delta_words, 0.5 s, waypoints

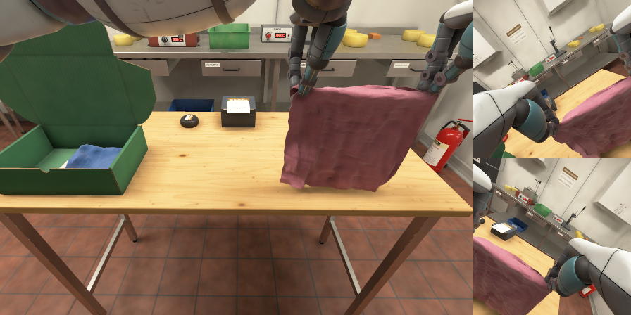R 356 143 413, 0 98 18, 1 -18 98, 0, tips 19 52 153, 31 61 154, 6 62 154. L 122 143 414, 0 98 18, -1 18 -98, 0, tips 19 -47 153, 30 -61 154, 6 -60 153. Base. Head 0 37. Camera 414, 0 60 80, 100 0 0

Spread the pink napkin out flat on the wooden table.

R right 6 down 47 away 35 tipnear 4t506532485i497478489m501491495 L right 6 down 47 away 36 tipnear 4t506466485i498522489m501509496
